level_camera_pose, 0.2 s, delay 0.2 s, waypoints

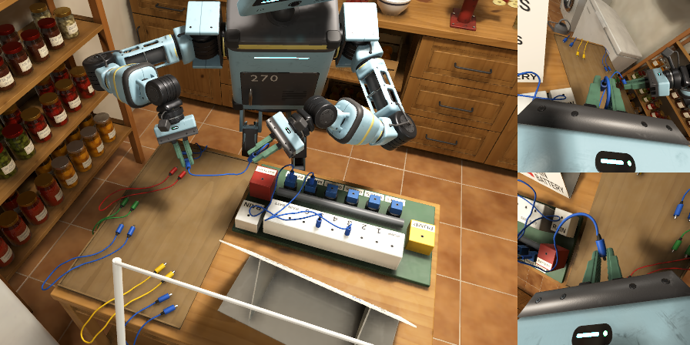R -197 849 831, 25 87 -42, -95 15 -26, 13. L -6 772 777, -83 36 -42, -55 -41 73, 13. Base. Camera 1023, 1 73 68, 100 -1 0
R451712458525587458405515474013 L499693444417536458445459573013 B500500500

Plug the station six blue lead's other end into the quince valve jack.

R459702458540574447413514453000 L507694438430551450433475570000
